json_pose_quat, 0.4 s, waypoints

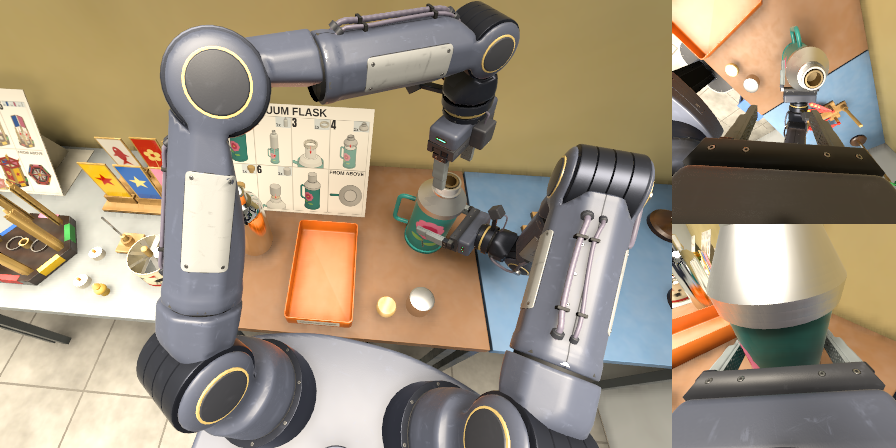R 539 -126 105, 45 85 -27, 88 -47 0, 103. L 469 -102 360, 0 -16 -99, 85 -51 9, 75. Base. Head 13 58. Camera 41 14 798, 51 12 -85, 22 -97 0
{"right": {"position": [0.539, -0.126, 0.105], "rotation": [0.311, -0.684, -0.411, -0.516], "gripper": 0.103}, "left": {"position": [0.469, -0.102, 0.360], "rotation": [0.072, 0.869, 0.488, -0.039], "gripper": 0.075}, "base": [0.000, 0.000, 0.000], "head": [0.226, 1.012]}

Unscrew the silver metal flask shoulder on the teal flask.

{"right": {"position": [0.539, -0.125, 0.105], "rotation": [0.308, -0.688, -0.407, -0.516], "gripper": 0.093}, "left": {"position": [0.536, -0.125, 0.299], "rotation": [0.015, 0.997, 0.076, -0.001]}, "base": [0.000, -0.001, 0.000], "head": [0.223, 1.009]}
